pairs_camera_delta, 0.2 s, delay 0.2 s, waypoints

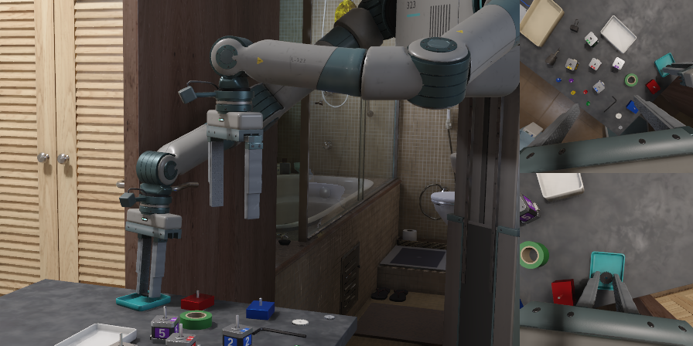R -236 248 1586, -8 100 5, -74 -9 67, 31. L -47 57 1318, -1 99 12, -48 -11 87, 128. Camera 473, 1 -99 -12

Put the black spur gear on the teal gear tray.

R: position x=+1 y=+10 z=+1 rotation rx=+0.0 ry=+0.1 rz=+0.4 grip=-30 | L: position x=+0 y=+0 z=+0
